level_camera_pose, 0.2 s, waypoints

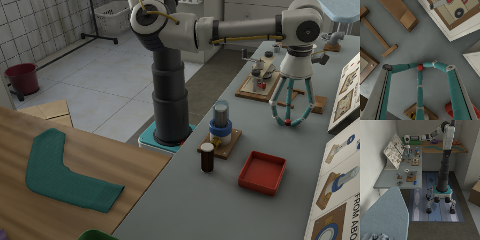R 276 543 779, 0 100 0, -19 0 -98, 19, tips 0 -14 199, 14 8 200, -15 9 199. Base. Camera 1377, -3 56 83, 100 5 0
R569636445500600500481500402019t500500500i500500500m500500500 B500500500

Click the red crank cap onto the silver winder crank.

R569636445500600500481500402013t500502500i497497500m504498500
